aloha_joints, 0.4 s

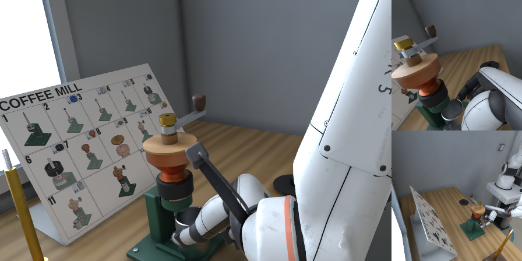R joints -57 38 119 128 -76 62, 531 257 841, 79 7 -61, 9 -100 0, 30, tips 21 31 177, 21 101 178, 9 64 89, -14 60 80, -31 59 72. Torso joints 507. Base. Camera 230 577 1168, 62 -70 -35, -77 -64 -8
[-0.987, 0.666, 2.085, 2.233, -1.335, 1.080, 0.22, 0.021, 0.031, 0.177, 0.021, 0.101, 0.178, 0.009, 0.064, 0.089, -0.014, 0.060, 0.080, -0.031, 0.059, 0.072, 0.507, 0.000, 0.000, 0.000]

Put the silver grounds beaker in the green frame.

[-0.947, 0.685, 2.040, 2.206, -1.325, 1.046, 0.11, 0.022, 0.045, 0.173, 0.023, 0.087, 0.175, 0.009, 0.064, 0.089, -0.014, 0.060, 0.080, -0.030, 0.059, 0.073, 0.507, 0.000, 0.000, 0.000]
